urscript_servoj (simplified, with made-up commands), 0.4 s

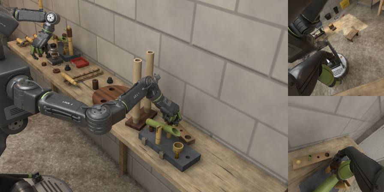R joints 81 67 -78 84 49 -78 83, 560 -513 131, 15 5 -99, 49 -87 3, 27, tips 15 25 124, 24 66 125, 6 67 125, -10 42 56, -22 41 51. L joints 125 56 -115 108 131 -111 -121, 331 298 223, 11 12 -99, 99 8 12, 51, tips 15 -14 124, 23 -79 126, 6 -79 126, -9 -40 66, -21 -39 59. Torso joints 345. Base. Camera -307 -1266 971, 57 62 -53, 75 -66 4
right: servoj([1.4076, 1.1715, -1.3596, 1.4730, 0.8597, -1.3535, 1.4500])
right: rq_move(184)
right: set_thumb([0.015, 0.025, 0.124])
right: set_index([0.024, 0.066, 0.125])
right: set_middle([0.006, 0.067, 0.125])
right: set_ring([-0.010, 0.042, 0.056])
right: set_little([-0.022, 0.041, 0.051])
left: servoj([2.1794, 0.9823, -2.0036, 1.8899, 2.2818, -1.9394, -2.1149])
left: rq_move(120)
left: set_thumb([0.015, -0.014, 0.124])
left: set_index([0.023, -0.079, 0.126])
left: set_middle([0.006, -0.079, 0.126])
left: set_ring([-0.009, -0.040, 0.066])
left: set_little([-0.021, -0.039, 0.059])
set_torso([0.345])
set_base([0.000, 0.000, 0.0000])

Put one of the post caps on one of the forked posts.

right: servoj([1.4485, 1.1297, -1.3583, 1.4270, 0.8730, -1.4374, 1.3814])
right: rq_move(164)
right: set_thumb([0.015, 0.022, 0.124])
right: set_index([0.024, 0.070, 0.125])
right: set_middle([0.006, 0.071, 0.125])
right: set_ring([-0.010, 0.041, 0.058])
right: set_little([-0.021, 0.040, 0.052])
left: set_index([0.023, -0.080, 0.126])
left: set_middle([0.006, -0.080, 0.126])
left: set_ring([-0.010, -0.040, 0.066])
left: set_little([-0.021, -0.039, 0.058])
set_base([0.000, 0.000, -0.0001])
